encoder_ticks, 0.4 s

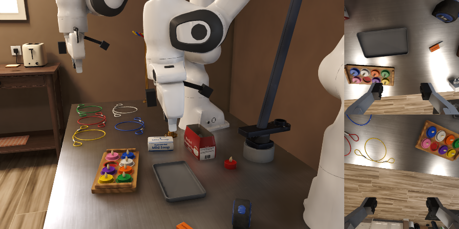R joints 3 -9 6 134 1 55 8, 536 -282 300, 0 0 -100, 0 100 0, 80. L joints 26 -13 14 152 5 44 22, 367 106 210, -6 3 -100, 24 97 2, 60. Camera 628 750 445, -37 -88 -30, -92 38 0
2084,1946,2116,3571,2061,2675,2144,80,2345,1901,2204,3777,2109,2554,2295,60

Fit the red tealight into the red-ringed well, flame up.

2084,1946,2116,3571,2061,2675,2144,80,2431,1868,2270,3864,2180,2514,2323,60
